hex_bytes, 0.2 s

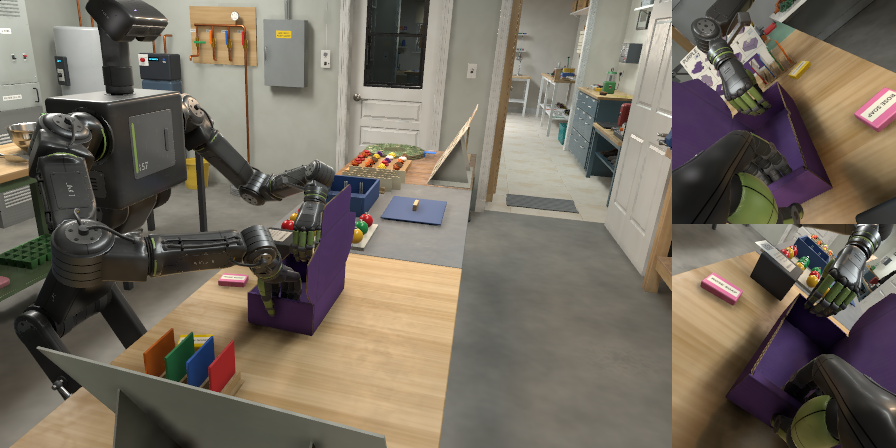R -122 567 994, 0 100 1, 30 -1 95, 4, tips 15 40 123, 20 59 124, 4 59 124, -13 60 122, -28 59 110. L -73 538 1240, -1 100 -6, 21 6 98, 30, tips 15 -24 125, 21 -69 125, 4 -69 126, -12 -71 122, -27 -72 109. Base. Camera 617, 1 34 94, 100 -3 0

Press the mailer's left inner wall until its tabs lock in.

800800800800800800FFF8008008008008008008008008008008008008097F47FA8107AA8047FE7F87EAA938018238048017DD8028037DA8027FC7E88008007E5800800800800
